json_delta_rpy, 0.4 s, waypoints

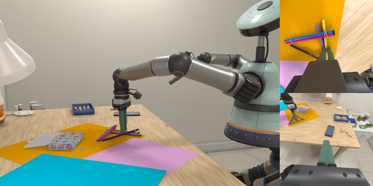R 489 -46 172, 59 60 -54, 71 -70 -1, 0. L 504 401 20, -5 -1 -100, 4 -100 1, 7. Camera -229 1531 417, 49 -85 -17, -87 -50 0

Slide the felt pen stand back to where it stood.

{"right": {"position": {"x": 0.1, "y": 0.1, "z": -0.1}, "grip": 0.01}, "left": {"position": {"x": -20.0, "y": 10.2, "z": -0.6}, "rotation": {"roll": 0.0, "pitch": 0.1, "yaw": 0.0}, "grip": 0.00}}
